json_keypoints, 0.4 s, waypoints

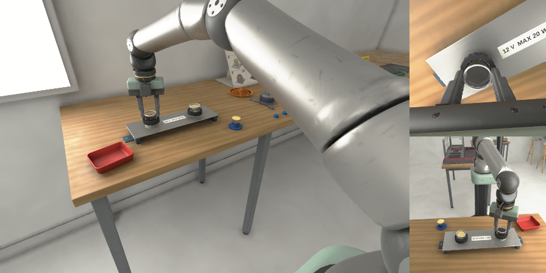R 744 0 80, 0 0 -100, -41 -91 0, 41. Base. Camera 86 203 401, 71 -47 -53, -54 -84 2
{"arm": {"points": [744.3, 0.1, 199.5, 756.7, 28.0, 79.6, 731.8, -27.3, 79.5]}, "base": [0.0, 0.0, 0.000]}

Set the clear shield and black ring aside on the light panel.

{"arm": {"points": [744.7, -17.1, 226.6, 756.5, 7.9, 106.6, 732.6, -41.7, 106.6]}, "base": [0.0, 0.1, 0.000]}
